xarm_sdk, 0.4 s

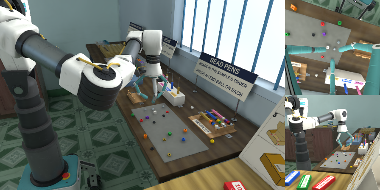R 550 -109 43, 0 0 -100, 11 99 0, 43, tips 0 -28 168, 24 14 168, -24 14 168. Base. Camera 332 -883 506, 19 87 -46, 98 -22 0
arm.set_servo_cartesian([549.6, -109.4, 42.7, 179.9, 0.2, 173.9])
arm.set_gripper_position(209)
arm.move_thumb(0.0, -28.0, 168.0)
arm.move_index(24.1, 13.8, 167.6)
arm.move_middle(-24.0, 14.1, 167.7)
base.move(0.0, 0.0, 0.0)

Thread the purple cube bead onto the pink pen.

arm.set_servo_cartesian([516.0, -157.3, 7.4, 180.3, -0.2, 165.0])
arm.set_gripper_position(207)
arm.move_thumb(0.0, -27.3, 167.9)
arm.move_index(23.6, 14.0, 167.4)
arm.move_middle(-24.0, 14.3, 167.6)
